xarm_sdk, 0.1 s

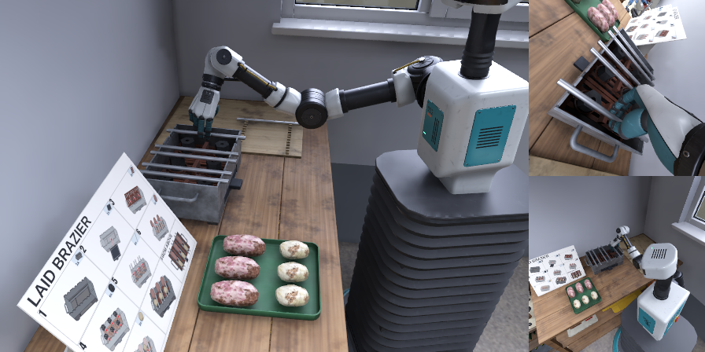R 663 -282 933, 14 -15 -98, 31 95 -10, 6, tips 15 36 124, 24 56 126, 7 58 125, -10 43 56, -22 41 51. Base. Camera 638 867 1561, -12 -82 -57, -99 12 3
arm.set_servo_cartesian([663.1, -282.5, 932.9, -174.2, 10.3, 163.1])
arm.set_gripper_position(56)
arm.move_thumb(14.5, 35.6, 124.3)
arm.move_index(24.5, 55.9, 126.1)
arm.move_middle(6.6, 58.0, 125.1)
arm.move_ring(-10.3, 42.6, 56.1)
arm.move_little(-22.1, 41.5, 50.5)
base.move(0.0, 0.0, 0.0)

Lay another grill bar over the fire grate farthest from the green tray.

arm.set_servo_cartesian([663.1, -283.0, 933.2, -174.1, 10.3, 163.2])
arm.set_gripper_position(0)
arm.move_thumb(15.0, 38.6, 123.3)
arm.move_index(24.0, 53.4, 125.6)
arm.move_middle(6.6, 56.0, 124.5)
arm.move_ring(-10.4, 42.8, 56.1)
arm.move_little(-21.7, 41.5, 50.4)
base.move(-0.1, -0.2, 0.0)
